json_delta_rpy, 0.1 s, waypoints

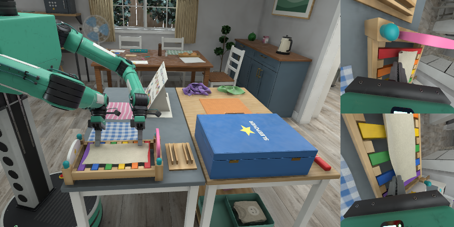R 431 -73 84, 21 -61 -76, 24 -72 65, 2. L 616 -15 83, 20 -60 -77, 24 -73 64, 2. Base. Camera 911 -803 688, -17 87 -47, 98 22 4

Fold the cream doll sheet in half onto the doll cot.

{"right": {"position": {"x": -0.4, "y": 0.4, "z": -0.1}, "rotation": {"roll": 0.6, "pitch": 0.1, "yaw": -0.1}, "grip": 0.03}, "left": {"position": {"x": 0.6, "y": -1.4, "z": -0.2}, "rotation": {"roll": 0.5, "pitch": 0.0, "yaw": 0.0}, "grip": 0.04}, "base": {"forward": -0.1, "left": 0.6, "turn_left": 0.0}}
